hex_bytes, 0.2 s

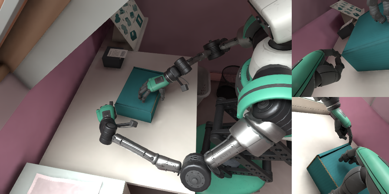R 16 736 567, -18 98 -4, -96 -18 -19, 85, tips 15 -6 124, 21 90 127, 4 99 125, -12 100 122, -28 100 104. L -180 776 499, -10 93 36, 23 37 -90, 0, tips 32 -78 95, 29 -109 121, 5 -40 64, -10 -37 59, -22 -37 54. Base. Camera 1539, -1 78 62, 100 2 0

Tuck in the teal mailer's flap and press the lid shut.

65B7CD6B97337E983F4F78028627FE7FF7B97F580179C8008017A68018067D081884C8056558568658C6FFF800800800800800800800800800800800800800800800800800800
